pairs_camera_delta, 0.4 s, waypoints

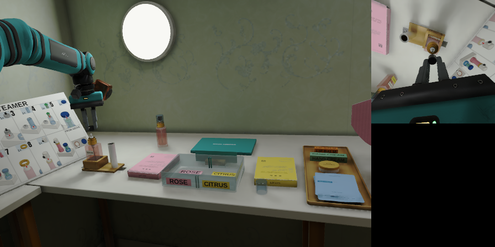R -347 9 1091, 9 96 25, -98 14 -17, 18. Camera 1168, -9 -96 -25

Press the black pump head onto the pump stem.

position x=-1 y=+5 z=-10 rotation rx=-0.5 ry=-3.7 rz=-0.9 grip=-17
